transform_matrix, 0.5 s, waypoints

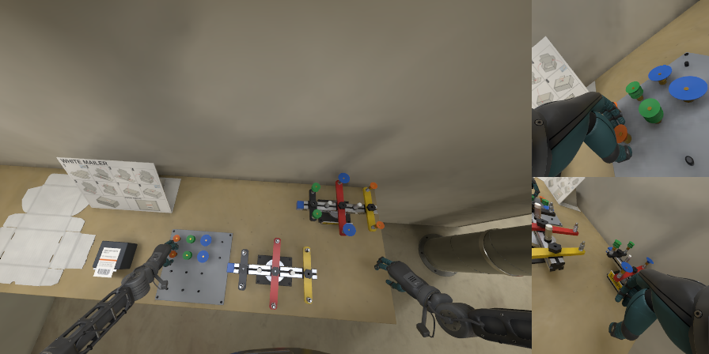R 156 -427 1053, 1 0 -100, 93 38 1, 38, tips 15 20 124, 24 73 126, 6 74 125, -10 40 66. L 271 418 885, 0 1 -100, -99 12 0, 40, tips 14 -20 125, 23 -75 125, 6 -75 125, -10 -40 66. Base. Camera 219 -3 1836, 40 -2 -92, -5 -100 0
right matrix: -0.375 0.927 0.012 0.156 0.927 0.375 0.001 -0.427 -0.004 0.011 -1.000 1.053; gripper: 0.038; thumb: 0.015 0.020 0.124; index: 0.024 0.073 0.126; middle: 0.006 0.074 0.125; ring: -0.010 0.040 0.066
left matrix: -0.121 -0.993 0.003 0.271 -0.993 0.121 0.009 0.418 -0.009 -0.002 -1.000 0.885; gripper: 0.040; thumb: 0.014 -0.020 0.125; index: 0.023 -0.075 0.125; middle: 0.006 -0.075 0.125; ring: -0.010 -0.040 0.066
base: 0.000 0.000 0.000

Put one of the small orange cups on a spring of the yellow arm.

right thumb: 0.015 0.021 0.124; index: 0.024 0.074 0.126
left matrix: -0.120 -0.993 0.002 0.270 -0.993 0.120 0.010 0.418 -0.010 -0.001 -1.000 0.885; gripper: 0.023; thumb: 0.015 -0.030 0.125; index: 0.023 -0.067 0.125; middle: 0.006 -0.067 0.125; ring: -0.010 -0.040 0.065
